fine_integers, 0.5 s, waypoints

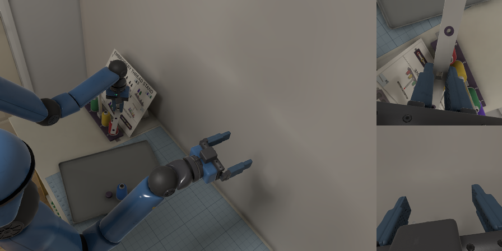R 614 -309 574, 98 -17 9, -17 -99 0, 94. L 598 305 207, 0 1 -100, -78 62 0, 20. Base. Camera 111 -554 1198, 52 45 -73, 77 -62 17
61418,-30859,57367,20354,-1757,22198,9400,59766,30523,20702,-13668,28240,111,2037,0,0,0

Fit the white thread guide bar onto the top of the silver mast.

61389,-30856,57384,20349,-1759,22201,9400,60909,38622,25142,-18468,25328,145,1051,-2,11,2
